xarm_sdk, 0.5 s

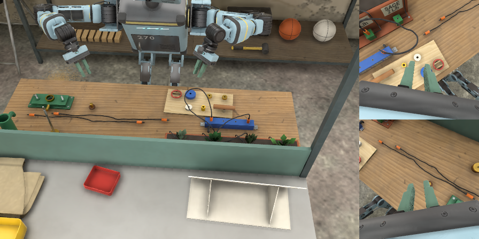R 487 -287 214, 40 41 -82, 71 -70 0, 21. L 465 250 228, 34 -34 -88, -70 -71 0, 21. Base. Camera 1729 266 1398, -64 -5 -77, -8 100 -1
right.set_servo_cartesian([486.5, -287.2, 214.0, -179.9, -35.0, 45.2])
right.set_gripper_position(161)
left.set_servo_cartesian([465.4, 249.5, 228.1, 179.9, -28.8, -44.5])
left.set_gripper_position(161)
base.move(0.0, 0.0, 0.0)

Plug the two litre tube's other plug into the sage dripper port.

right.set_servo_cartesian([487.2, -286.6, 213.6, -179.9, -35.0, 45.2])
left.set_servo_cartesian([465.9, 249.8, 227.8, 179.9, -28.7, -44.5])
base.move(0.0, -82.7, 0.2)
